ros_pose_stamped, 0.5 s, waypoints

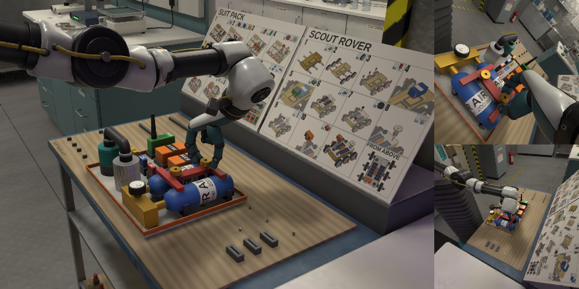R 542 -394 78, 0 0 -100, 17 99 0, 31, tips 16 24 124, 24 70 125, 6 70 126, -10 40 66, -22 39 60. Base. Camera -265 -833 535, 81 41 -42, 45 -89 0
pose: {position: {x: 0.5419, y: -0.3943, z: 0.0781}, orientation: {x: 0.086, y: 0.996, z: 0.002, w: 0.000}}
gripper: {position: 0.0308}
thumb: {thumb_x: 0.0156, thumb_y: 0.0239, thumb_z: 0.1241}
index: {index_x: 0.0239, index_y: 0.0697, index_z: 0.1254}
middle: {middle_x: 0.0064, middle_y: 0.0697, middle_z: 0.1256}
ring: {ring_x: -0.0098, ring_y: 0.0400, ring_z: 0.0658}
little: {little_x: -0.0217, little_y: 0.0386, little_z: 0.0598}
base: {forward: 0.0000, left: 0.0000, turn_left: 0.000}

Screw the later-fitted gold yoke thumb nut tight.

pose: {position: {x: 0.5420, y: -0.3948, z: 0.0784}, orientation: {x: 0.096, y: 0.995, z: 0.002, w: -0.001}}
gripper: {position: 0.0213}
thumb: {thumb_x: 0.0146, thumb_y: 0.0279, thumb_z: 0.1241}
index: {index_x: 0.0239, index_y: 0.0647, index_z: 0.1253}
middle: {middle_x: 0.0065, middle_y: 0.0637, middle_z: 0.1256}
ring: {ring_x: -0.0099, ring_y: 0.0399, ring_z: 0.0658}
little: {little_x: -0.0216, little_y: 0.0386, little_z: 0.0598}
base: {forward: -0.0002, left: -0.0001, turn_left: 0.000}
